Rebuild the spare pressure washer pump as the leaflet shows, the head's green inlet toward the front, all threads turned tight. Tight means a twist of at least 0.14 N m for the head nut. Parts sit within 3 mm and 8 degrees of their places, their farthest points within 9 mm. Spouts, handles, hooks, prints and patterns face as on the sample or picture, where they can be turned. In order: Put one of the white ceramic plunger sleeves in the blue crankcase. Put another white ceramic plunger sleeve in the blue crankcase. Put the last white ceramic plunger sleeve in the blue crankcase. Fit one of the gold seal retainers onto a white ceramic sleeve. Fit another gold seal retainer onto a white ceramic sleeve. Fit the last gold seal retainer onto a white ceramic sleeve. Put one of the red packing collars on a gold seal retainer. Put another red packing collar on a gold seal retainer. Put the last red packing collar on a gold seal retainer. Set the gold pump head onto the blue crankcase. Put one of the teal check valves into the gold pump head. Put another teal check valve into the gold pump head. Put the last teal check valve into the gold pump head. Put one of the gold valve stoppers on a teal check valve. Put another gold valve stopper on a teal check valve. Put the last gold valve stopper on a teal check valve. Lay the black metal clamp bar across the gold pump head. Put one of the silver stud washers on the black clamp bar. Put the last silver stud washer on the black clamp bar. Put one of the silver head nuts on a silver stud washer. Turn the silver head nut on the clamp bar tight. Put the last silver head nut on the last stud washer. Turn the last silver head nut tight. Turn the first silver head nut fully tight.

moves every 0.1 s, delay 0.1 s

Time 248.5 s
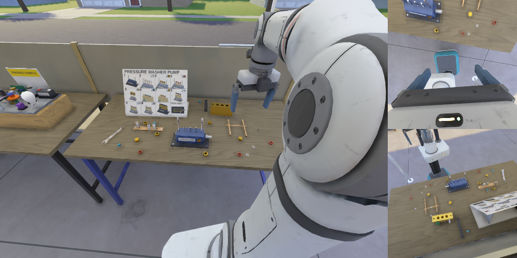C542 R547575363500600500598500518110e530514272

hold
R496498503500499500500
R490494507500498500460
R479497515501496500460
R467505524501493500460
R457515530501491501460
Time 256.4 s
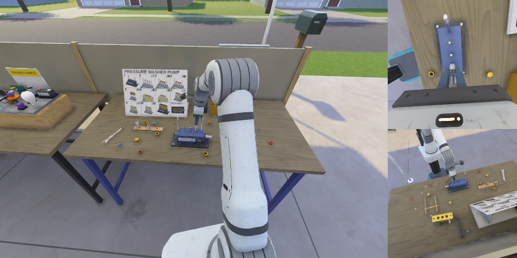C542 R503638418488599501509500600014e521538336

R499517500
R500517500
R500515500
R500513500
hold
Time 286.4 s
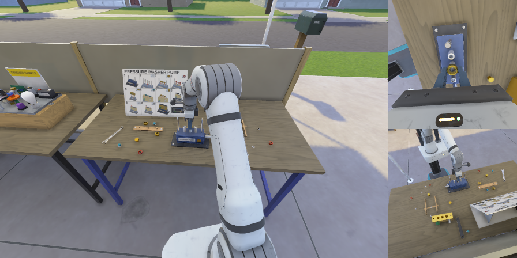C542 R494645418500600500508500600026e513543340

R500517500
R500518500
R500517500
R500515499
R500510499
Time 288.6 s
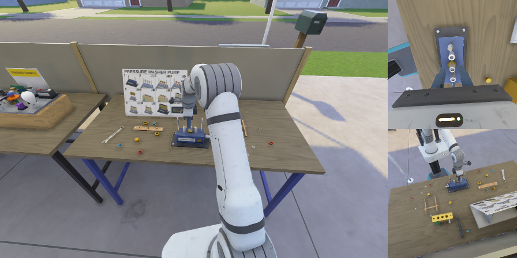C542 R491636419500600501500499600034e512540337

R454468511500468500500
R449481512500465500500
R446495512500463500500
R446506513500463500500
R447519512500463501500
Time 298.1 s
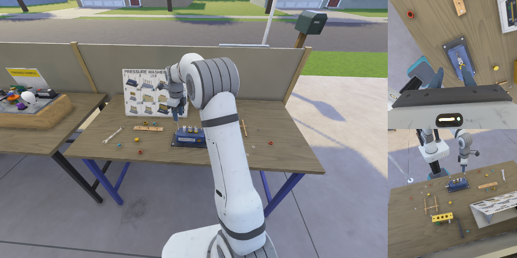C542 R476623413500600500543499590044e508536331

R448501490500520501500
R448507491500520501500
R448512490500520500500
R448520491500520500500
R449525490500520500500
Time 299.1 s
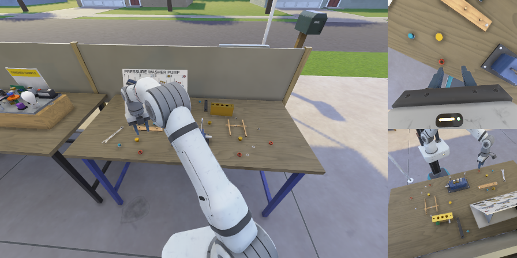C542 R428647404500600499589500546044e481555336

R490543498501504500500
R497533499
R499522500
R500511500500500501500
hold
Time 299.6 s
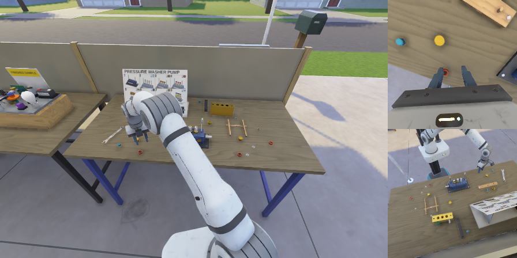C542 R425662404500600500590500543044e477562339

hold
hold
B502500500
B507500500
B515500500
R500501501 B524500500
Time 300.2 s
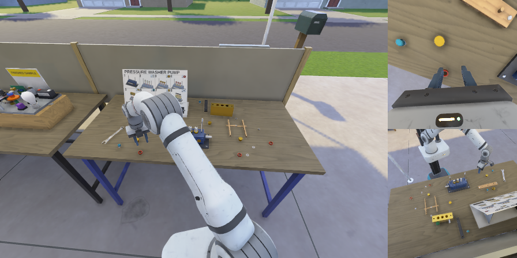C542 R425662404500600500590500543044e477562340

B532500500
B538500500
B543500500
B547500500
B550500500
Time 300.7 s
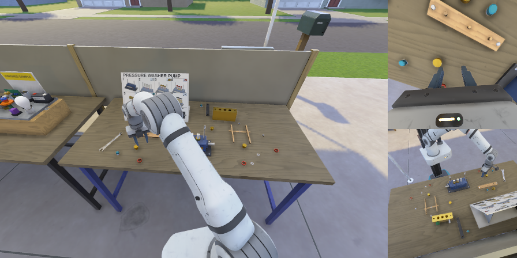C542 R426662404500600500590500543044e476562341

B550500500
B549500500
B546500500
B542500500
B537500500
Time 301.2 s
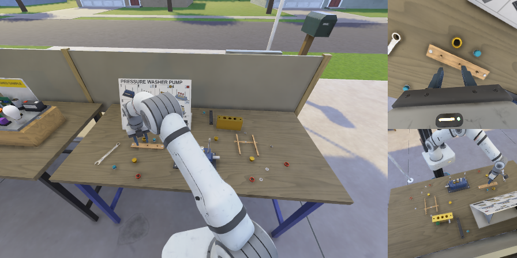C542 R426662404500600500590500543044e477562339

B530500500
B522500500
B513500500
hold
hold
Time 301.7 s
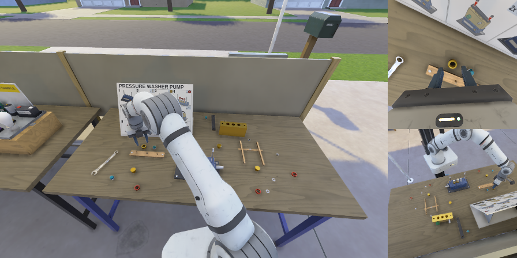C542 R426662404500600500590500543044e477562339

hold
R500505500
R500511501
R501513500
R500511501
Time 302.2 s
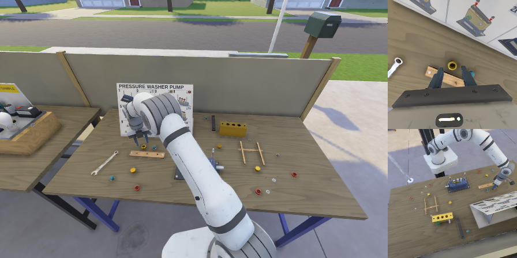C542 R426665404500600500590500543044e476563340

R500506500
hold
hold
hold
R500504500
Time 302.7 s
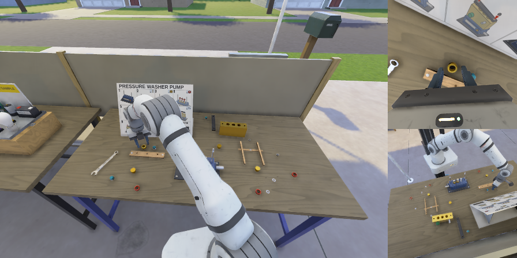C542 R426667404500600500590500543044e476564340

R501508499
R501510499
R500508499500500500460
R500505499500500500460
R500502499500500500460
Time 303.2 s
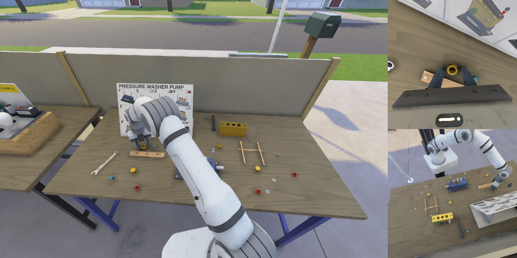C542 R426670404500600500590500543039e475566341

R500500500500500500465
R500500500
hold
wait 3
R502489499500502500500
R505477497500505500500
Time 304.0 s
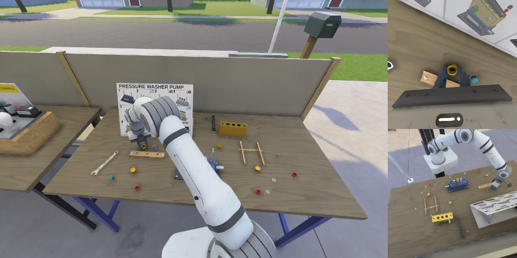C542 R426671403500600500590500543026e476565340

R515463492500513500500
R526458486500522500500
R535456482500530500500
R539458479500534500500
R541461477499536499500
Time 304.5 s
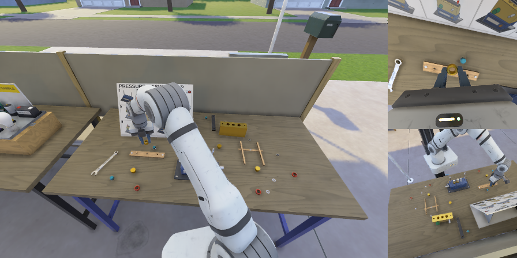C542 R437652398499600501599501511026e486546331

R543463477499536499500
R544465477499537499500
R544467476500537500500
R544469476500538500500
R544471476500538500500
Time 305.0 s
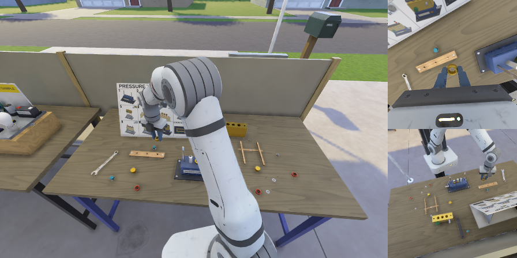C542 R458635386499600501587501450026e502529316

R544473477499538499500
R544476477499537499500
R543479477499537499500
R543483477500537500500
R542489477500536500500
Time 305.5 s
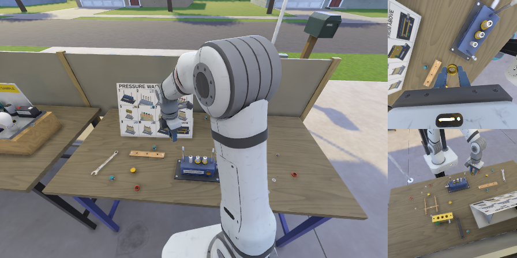C542 R480623374500600500538500408026e516519300

R540497478500534500500
R531511483499527499500
R521524489499518499500
R510537495500509499500
R504542498
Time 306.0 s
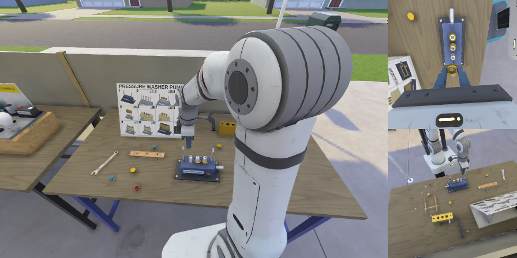C542 R495628365500600500493500400026e521517295

R501536499
R500525500500500500500
R500511500
hold
R500500500
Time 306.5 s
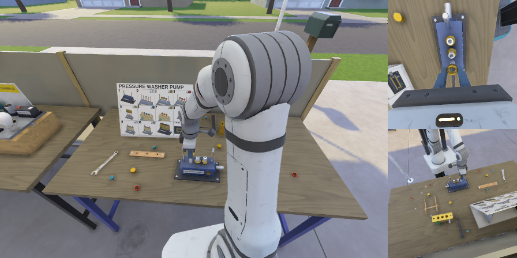C542 R496641365500600500492500400026e519519302

hold
R500500500
R499500500
R499502499
R499504499
R499506499
R500508499
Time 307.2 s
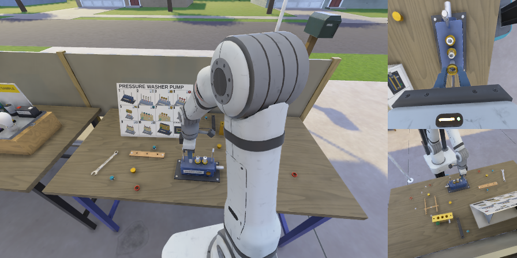C542 R495642365500600500492500400026e518520302

R500512500
R500515500
R500517500
R500517500
R500517500
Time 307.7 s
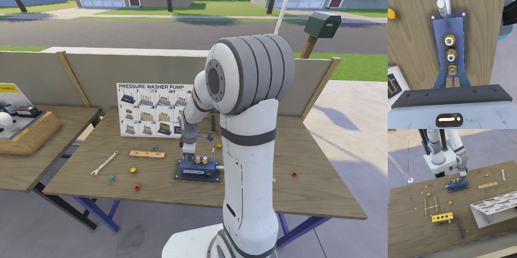C542 R495649365500600500492500400026e516522307

R500517499
R500516499
R500512499
hold
hold
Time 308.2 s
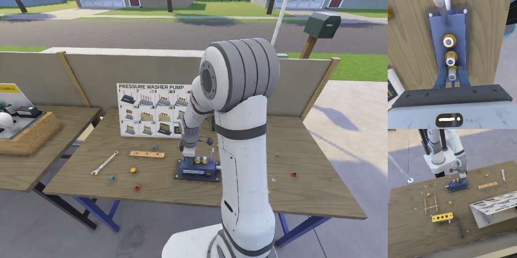C542 R495653366500600500492500400026e515523311

R500506499
R500501499
R500500499
R500500499500500500510
R500500500500500500508
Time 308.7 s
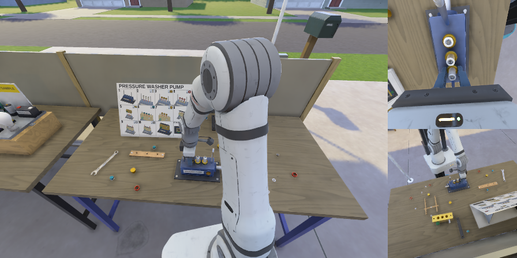C542 R495653365500600500492500400026e515523310

hold
hold
hold
hold
R500488500
R501476500
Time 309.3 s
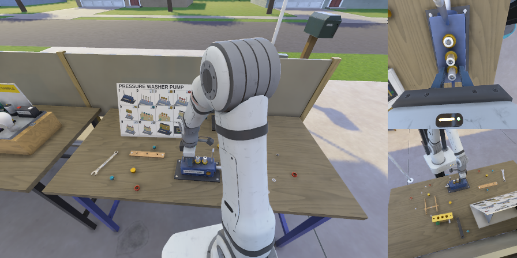C542 R495652365500600500492500400034e516523309

R503459499
R507450498
R518447496
R531453492500500500506
R544464489
